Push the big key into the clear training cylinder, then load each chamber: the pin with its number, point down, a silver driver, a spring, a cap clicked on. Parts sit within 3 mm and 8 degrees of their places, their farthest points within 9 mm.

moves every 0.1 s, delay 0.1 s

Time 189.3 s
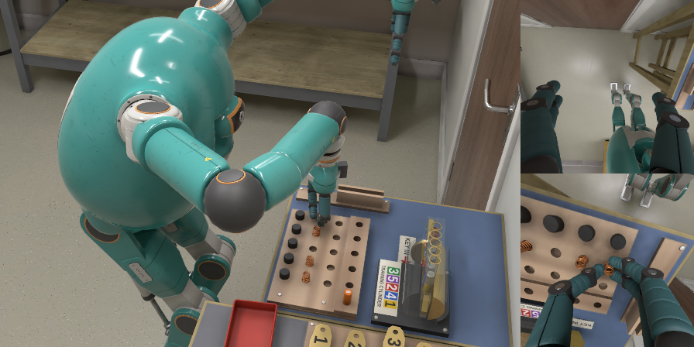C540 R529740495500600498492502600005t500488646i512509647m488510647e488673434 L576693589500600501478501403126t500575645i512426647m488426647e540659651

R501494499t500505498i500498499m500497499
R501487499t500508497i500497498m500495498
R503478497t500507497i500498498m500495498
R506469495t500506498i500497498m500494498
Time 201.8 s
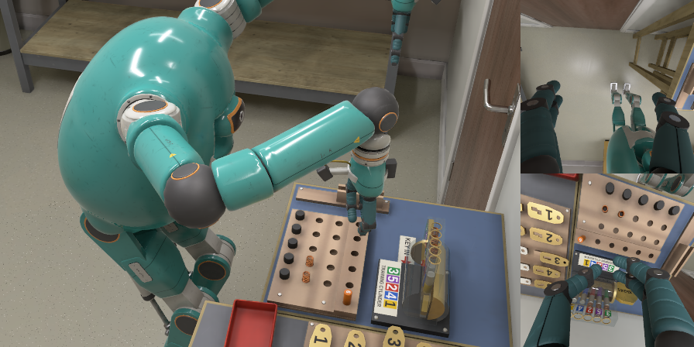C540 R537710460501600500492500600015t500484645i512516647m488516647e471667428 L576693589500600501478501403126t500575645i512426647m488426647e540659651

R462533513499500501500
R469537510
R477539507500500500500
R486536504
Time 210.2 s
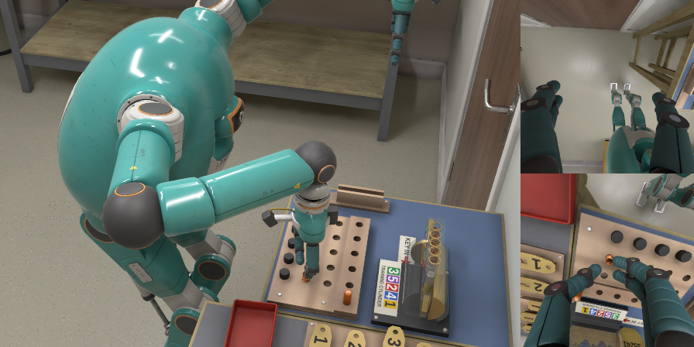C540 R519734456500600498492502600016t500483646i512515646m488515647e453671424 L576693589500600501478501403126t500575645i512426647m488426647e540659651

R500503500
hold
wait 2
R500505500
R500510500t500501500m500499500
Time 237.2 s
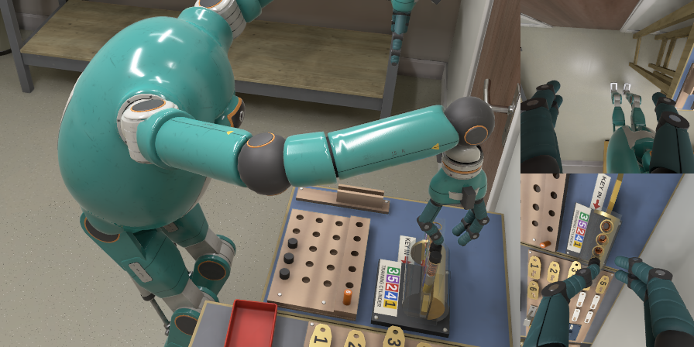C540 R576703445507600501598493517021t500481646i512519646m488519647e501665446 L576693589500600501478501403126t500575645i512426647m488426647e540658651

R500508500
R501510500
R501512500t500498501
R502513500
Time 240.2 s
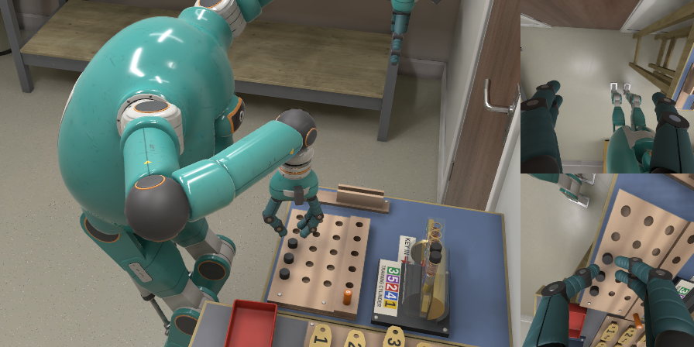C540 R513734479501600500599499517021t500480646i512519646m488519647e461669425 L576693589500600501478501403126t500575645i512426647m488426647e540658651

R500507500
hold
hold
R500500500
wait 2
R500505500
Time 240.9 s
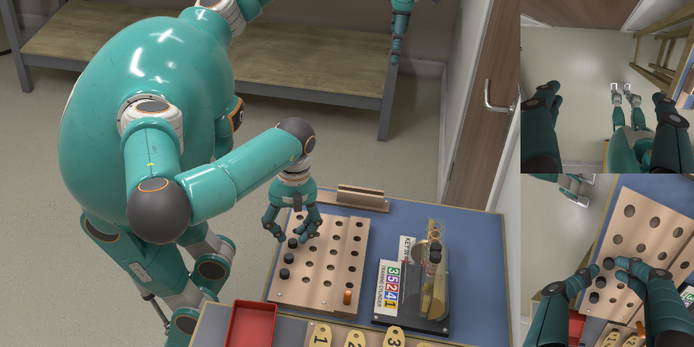C540 R513736479501600500599499517021t500480646i512519646m488519647e461669425 L576693589500600501478501403126t500575645i512426647m488426647e540658651

R500509500m500499500
R500510500t500504499i500498499m500496499
R500509500t500504500i500497500m500496500
R500506500t500505500i500496500m500495500
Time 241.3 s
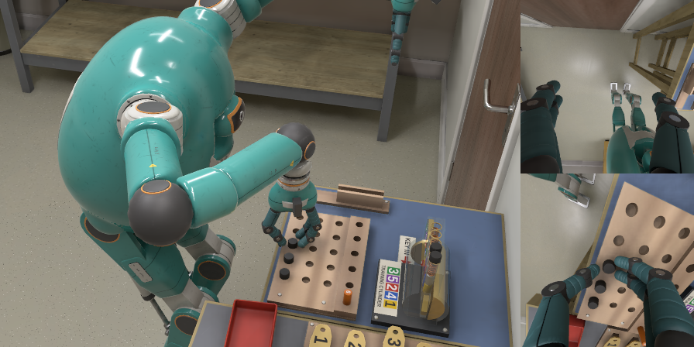C540 R513740479501600500599499517017t500483645i512517646m488516646e462670425 L576693589500600501478501403126t500575645i512426647m488426647e540658651

R500503500t500504500m500495500
Rt500499500i500496500m500495500
R501504500i500496500m500500499
Ri500495500
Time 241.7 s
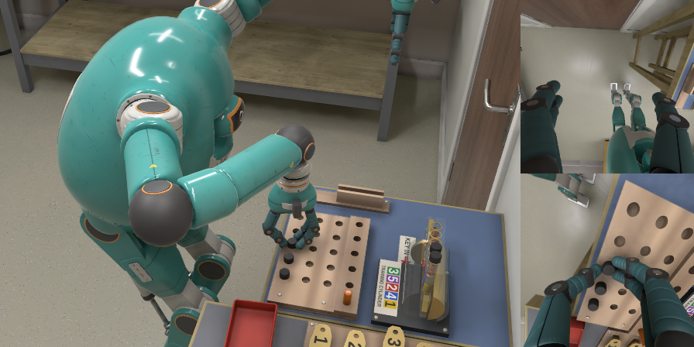C540 R513740479501600500599499517014t500483645i512514646m488513647e462671425 L576693589500600501478501403126t500575645i512426647m488426647e540658651

R500502500i500495500m500501500
R500496499t500501500i500499500m500498500
R500489499t500505499i500497499m500495499
R504476498i500498498
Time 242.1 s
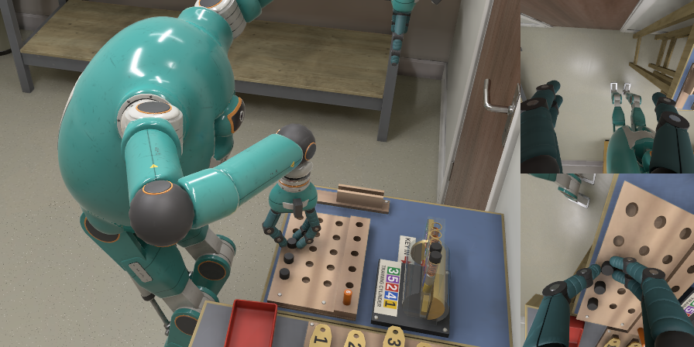C540 R514737478501600500599499517012t500483645i512512647m488513646e462670425 L576693589500600501478501403126t500575645i512426647m488426647e540659651

R509466496t500504499
R517459492
R525456488i500497499e508488505
R532458484m500496499
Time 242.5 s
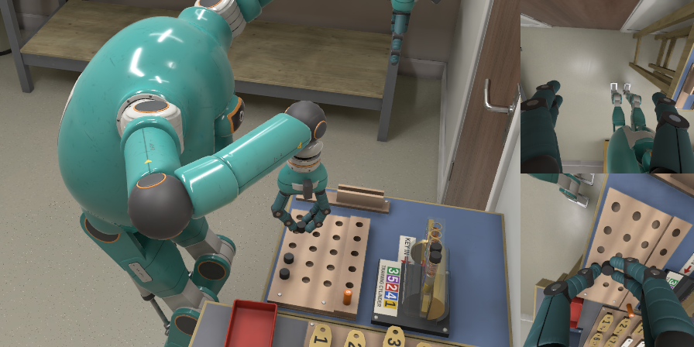C540 R522719474501600501599499517012t500484645i512512646m488513646e463666427 L576693589500600501478501403126t500575645i512426647m488426647e540658651

R537462482
R541468481t500504499
R544472480t500505498m500495498
R546476478499500499500i500497499
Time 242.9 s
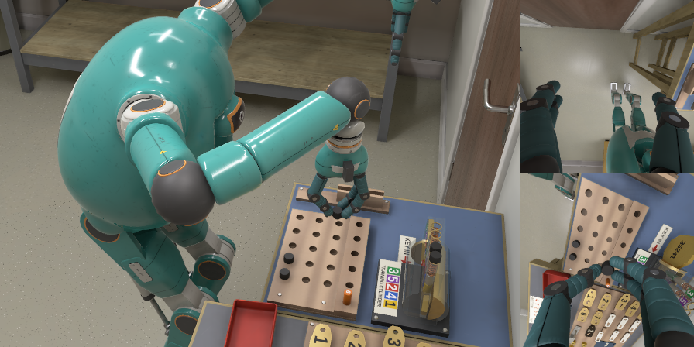C540 R540705466501600501598499517011t500484645i512511646m488512646e474664430 L576693589500600501478501403126t500575645i512426647m488426647e540658651

R547480477
R548484476e533495518
R549489476e534495521
R548496477e535499523
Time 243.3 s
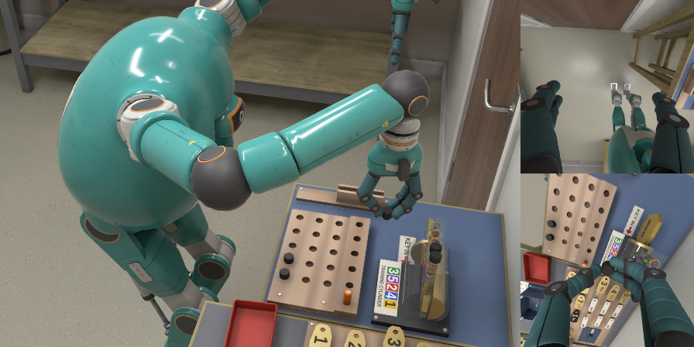C540 R557699457501600501598499517011t500484645i512511646m488512646e488662438 L576693589500600501478501403126t500575645i512426647m488426647e540658651

R544503479e533503523
R532511484
R519515490
R509513495
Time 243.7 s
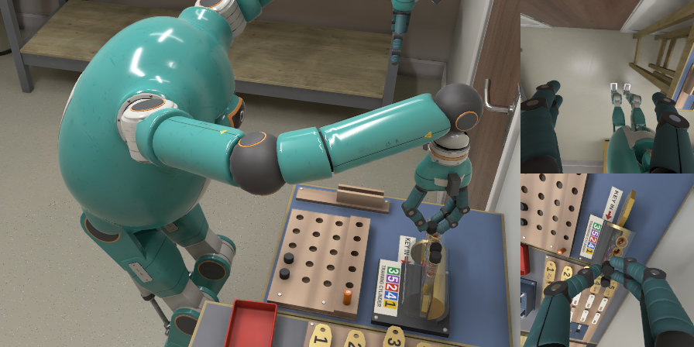C540 R571703450501600501598499517011t500484645i512511646m488512646e499664445 L576693589500600501478501403126t500575645i512426647m488426647e540658651

R503506498
hold
hold
hold
R500501500
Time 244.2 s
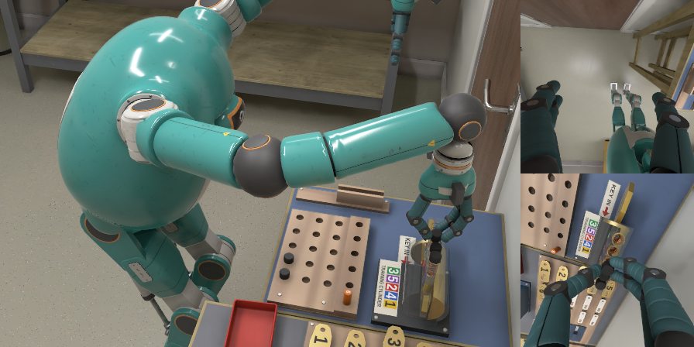C540 R572704449502600500598498517011t500484645i512511646m488512646e499665445 L576693589500600501478501403126t500575645i512426647m488426647e540658651

R501503501
R501504501
R501504500
R500504500
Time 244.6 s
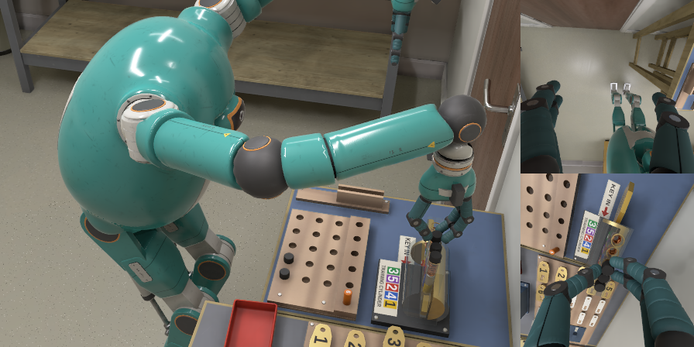C540 R572706449502600500598498517011t500484645i512511646m488512646e499665445 L576693589500600501478501403126t500575645i512426647m488426647e540658651

R500505500
R500505500
R500505500
R500504500
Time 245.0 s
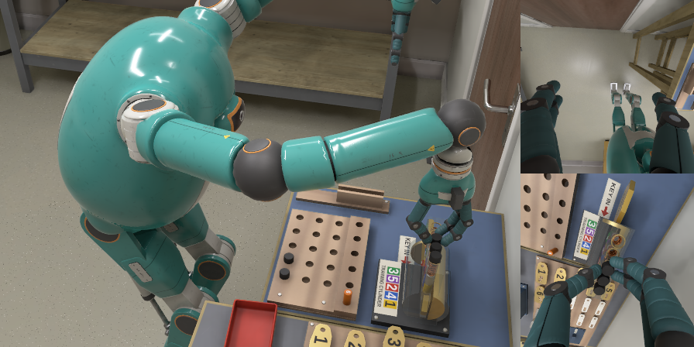C540 R572707450502600500598498517011t500484645i512511646m488512646e499666444 L576693589500600501478501403126t500575645i512426647m488426647e540658651

R500500500
hold
hold
hold
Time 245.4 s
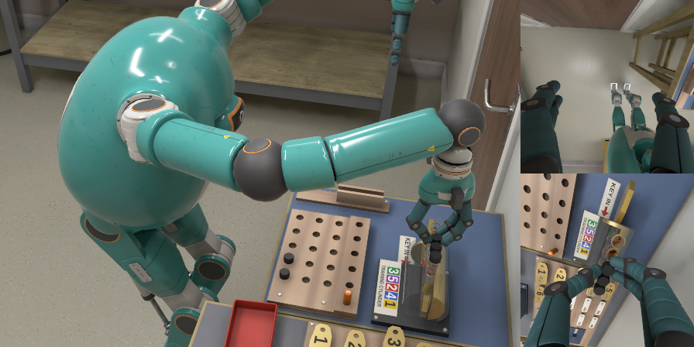C540 R572707450502600500598498517011t500484645i512511646m488513646e499666444 L576693589500600501478501403126t500575645i512426647m488426647e540658651

hold
hold
Ri500498500
Rt500502500i500499500m500498500
Rt500499500i500501500m500501500
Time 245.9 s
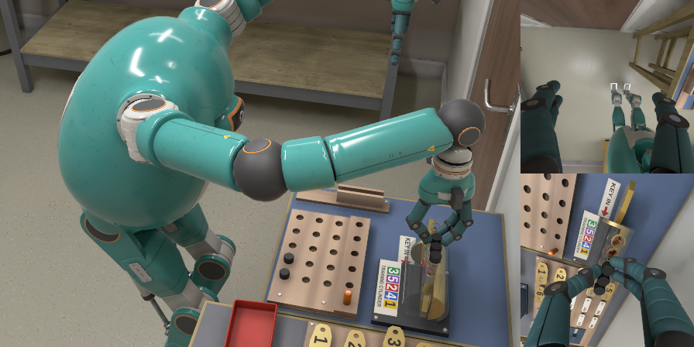C540 R572707450502600500598498517011t500484645i512512646m488513646e499666444 L576693589500600501478501403126t500575645i512426647m488426647e540658651

Rt500498500i500502500m500502500
R500501499t500497500i500503500m500503500
hold
hold
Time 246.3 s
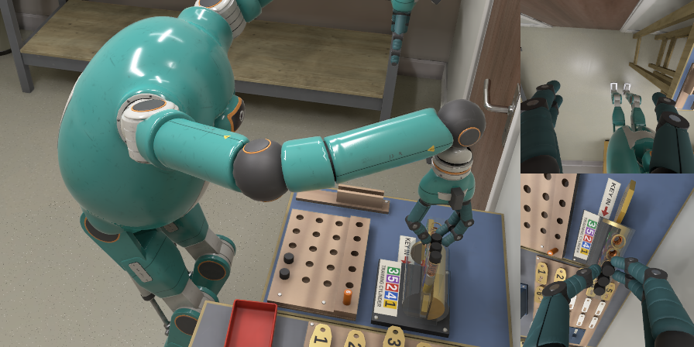C540 R572707449502600500598498517016t500482645i512514646m488515647e499666444 L576693589500600501478501403126t500575645i512426647m488426647e540658651

Rt500501500i500503500m500502500
Rt500501500i500503500m500502500
R501495500500500499500t500500501i500503500m500502500
R502489501500500498500
R506486501500500498500t500499500
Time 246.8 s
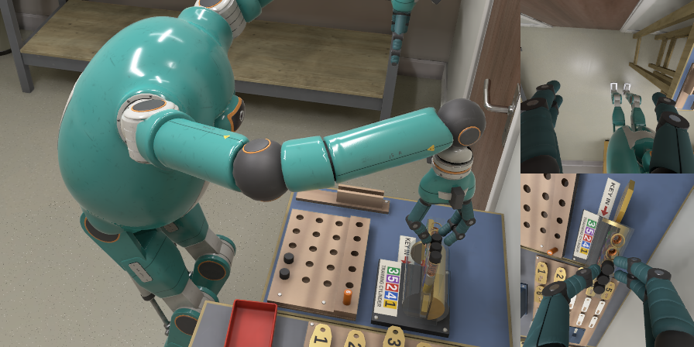C540 R573705449503600500598497517019t500482646i512518647m488518647e499666445 L576693589500600501478501403126t500575645i512426647m488426647e540658651

R511487502501500498500t500499500
R512493503501500497500
R509501502
R505504500
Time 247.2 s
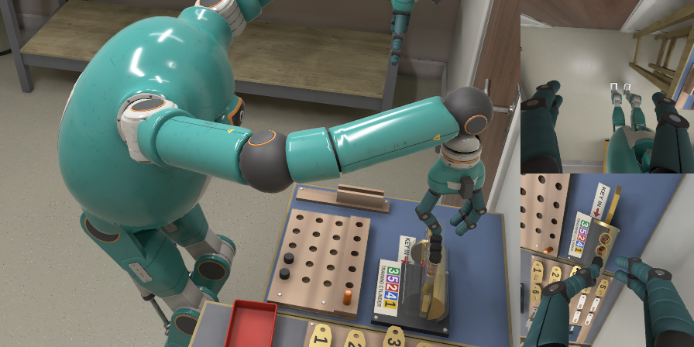C540 R577702450506600501598494517020t500481645i512518647m488518647e502665447 L576693589500600501478501403126t500575645i512426647m488426647e540658651

hold
hold
R500504500
R500507500
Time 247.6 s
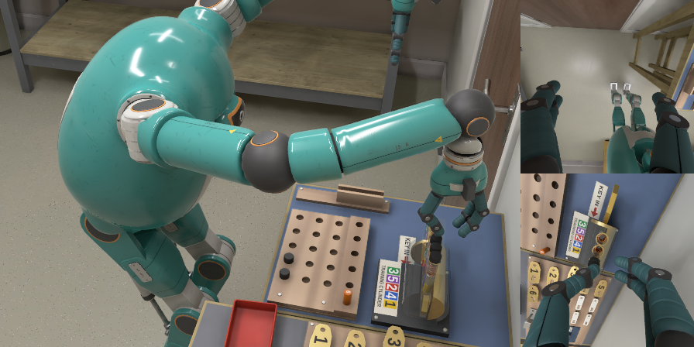C540 R578703450506600501598493517020t500481645i512518647m488518647e502665448 L576693589500600501478501403126t500575645i512426647m488426647e540658651

R500508500
R500510500
R501512500t500498501
R502513500
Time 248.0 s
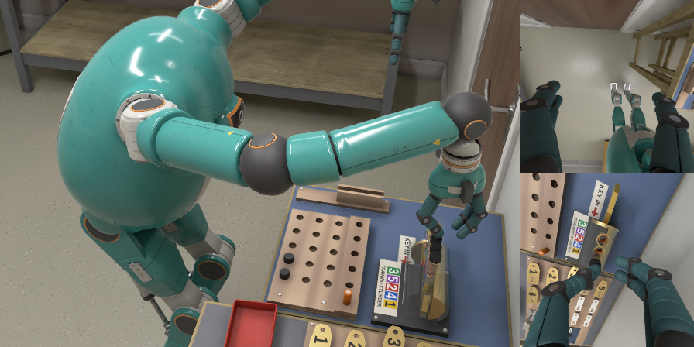C540 R577704450507600501598493517018t500483644i512518647m488518647e502666447 L575693589500600501478501403126t500575645i512426647m488426647e540658651

R502513500t500496502
Rt500495503
R503513500
Rt500493504
R503511500
R503505500t500492504
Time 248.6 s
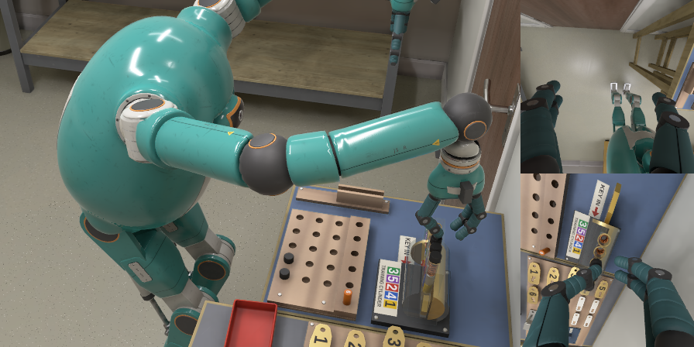C540 R577704450506600501598494517018t500483644i512518647m488518647e502666447 L575693589500600501478501403126t500575645i512426647m488426647e540658651

R502497500t500492504
R497493501t500492504
R490490503
R476490506t500502499
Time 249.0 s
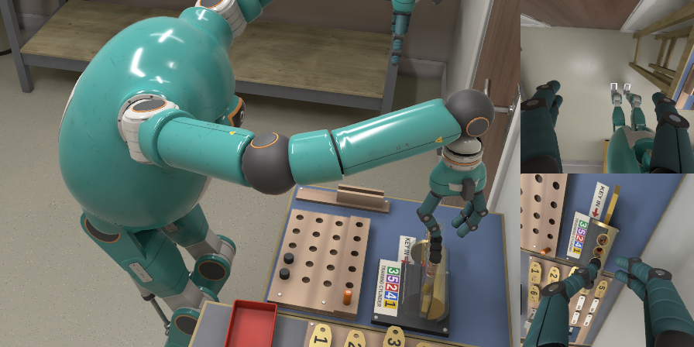C540 R576702451506600501598494517026t500475648i512518647m488518647e501665446 L576693589500600501478501403126t500575645i512426647m488426647e540658651

R463493510t500505498e468493476
R454500511t500505497e461494473
R450505513500500501500
R449510513500500502500
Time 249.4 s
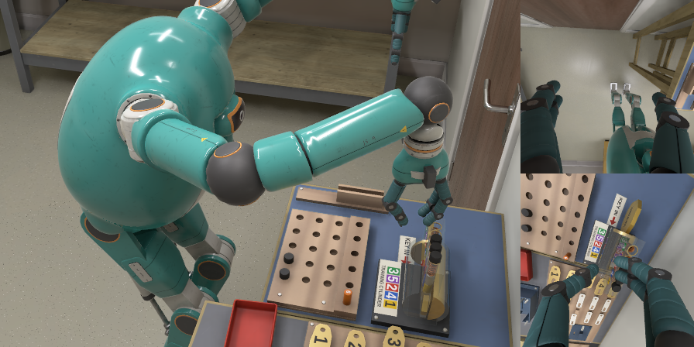C540 R558701456507600500598493517021t500480646i512518647m488518647e485663436 L576693589500600501478501403126t500575645i512426647m488426647e540659651

R449511514
R449516513501500503500
R450519513
R453523513500500502500
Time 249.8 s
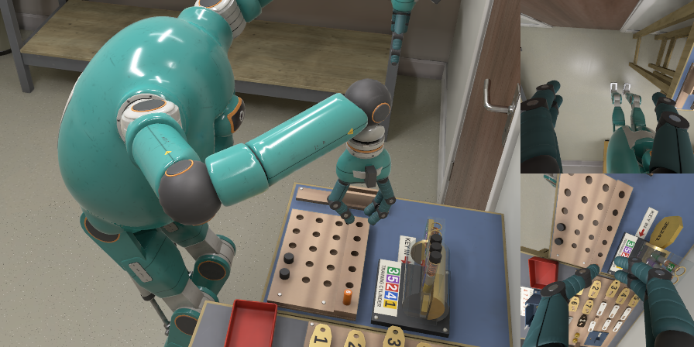C540 R536707461504600500598496517021t500480645i512518647m488518647e469665428 L576693589500600501478501403126t500575645i512426647m488426647e540658651

R455526512500500502500
R458530511
R461534510501500502500
R468538509
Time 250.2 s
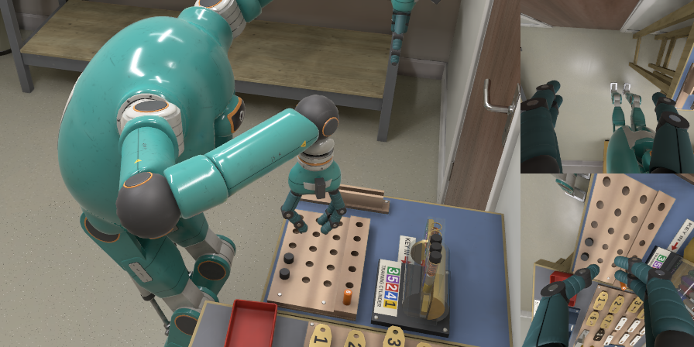C540 R518720467503600500599497517021t500480645i512518647m488518647e455668425 L576693589500600501478501403126t500575645i512426647m488426647e540658651

R477539507500500502500
R487534504
R495526501
R499515500
